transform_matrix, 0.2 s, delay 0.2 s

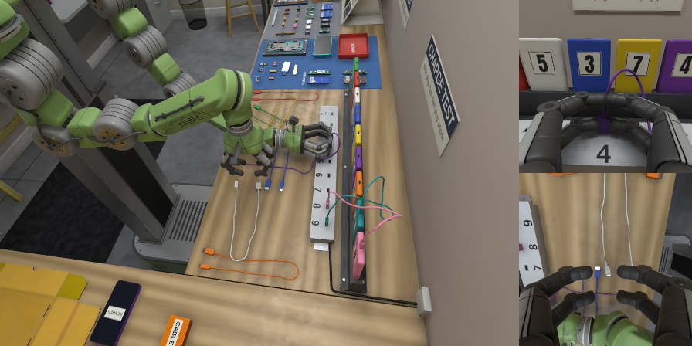R 520 -178 138, 1 -4 -100, -100 -3 -1, 28, tips 18 -22 131, 18 22 131, -18 22 131, -18 -22 131. L 734 9 64, 100 2 -4, 1 -100 -1, 0, tips 19 7 130, 18 -5 129, -18 -14 130, -18 13 130. Base. Camera 714 -647 756, -21 58 -78, 98 17 -14
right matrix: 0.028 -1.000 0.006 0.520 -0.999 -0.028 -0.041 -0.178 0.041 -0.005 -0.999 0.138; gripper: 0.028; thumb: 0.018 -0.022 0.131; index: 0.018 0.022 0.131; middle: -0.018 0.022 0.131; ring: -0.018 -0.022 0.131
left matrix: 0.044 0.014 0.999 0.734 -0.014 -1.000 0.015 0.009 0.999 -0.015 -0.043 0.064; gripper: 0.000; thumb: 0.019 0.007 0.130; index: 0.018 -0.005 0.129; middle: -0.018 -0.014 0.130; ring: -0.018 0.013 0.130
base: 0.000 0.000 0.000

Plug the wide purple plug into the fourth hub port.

right matrix: 0.128 -0.991 0.030 0.527 -0.969 -0.131 -0.210 -0.203 0.212 -0.002 -0.977 0.054; gripper: 0.019; thumb: 0.018 -0.018 0.131; index: 0.018 0.017 0.131; middle: -0.018 0.017 0.131; ring: -0.018 -0.017 0.131
left matrix: 0.047 0.014 0.999 0.732 -0.019 -1.000 0.015 0.009 0.999 -0.020 -0.046 0.065; gripper: 0.029; thumb: 0.019 0.024 0.131; index: 0.018 -0.025 0.131; middle: -0.018 -0.025 0.131; ring: -0.018 0.026 0.131
